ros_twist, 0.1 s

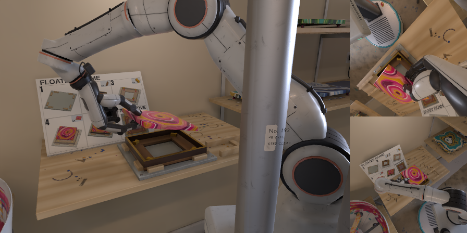R 445 374 1000, 50 -81 -30, -17 25 -95, 8, tips 24 56 174, 33 85 178, 9 85 177, -14 61 79, -31 59 72. Base. Camera -340 278 1240, 95 -4 -30, -5 -100 -2

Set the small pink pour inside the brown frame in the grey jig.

twist: {linear: {x: 0.010, y: 0.017, z: -0.053}, angular: {x: 0.02, y: 0.04, z: -0.31}}
gripper: {position: 0.000}
thumb: {thumb_x: 0.000, thumb_y: 0.000, thumb_z: 0.000}
index: {index_x: 0.000, index_y: 0.000, index_z: 0.000}
middle: {middle_x: 0.000, middle_y: 0.000, middle_z: 0.000}
ring: {ring_x: 0.000, ring_y: 0.000, ring_z: 0.000}
little: {little_x: 0.000, little_y: 0.000, little_z: 0.000}
cmd_vel: {linear: {x: 0.000, y: 0.000}, angular: {z: 0.00}}
